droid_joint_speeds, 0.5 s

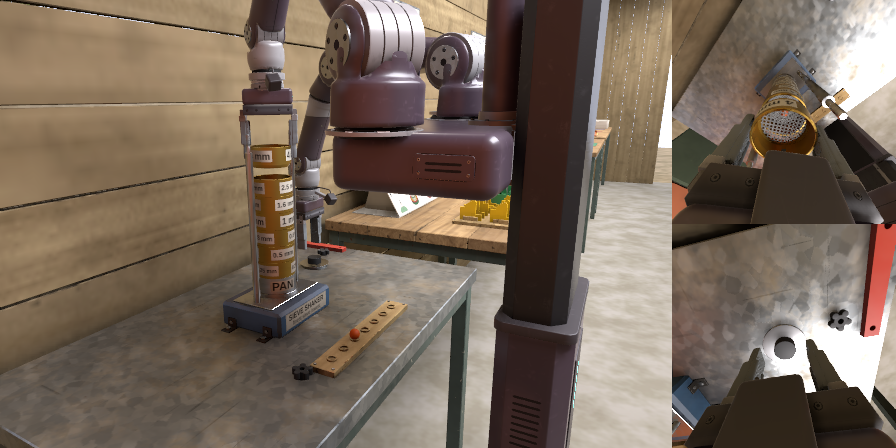R joints 16 83 -1 75 -1 24 -14, 502 -313 828, -1 0 -100, -1 -100 0, 60. L joints -31 38 -16 123 0 36 -25, 382 -2 1112, -1 1 -100, -82 -57 0, 81. Torso joints 853. Base. Camera -226 785 1210, 49 -84 -24, -87 -50 -2

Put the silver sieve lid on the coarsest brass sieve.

[0.00, 0.00, 0.00, 0.00, 0.00, 0.00, 0.00, 0.36, 0.00, 0.07, 0.06, 0.02, 0.00, -0.15, 0.00, 0.26, 0.000, 0.000, 0.000, 0.000]
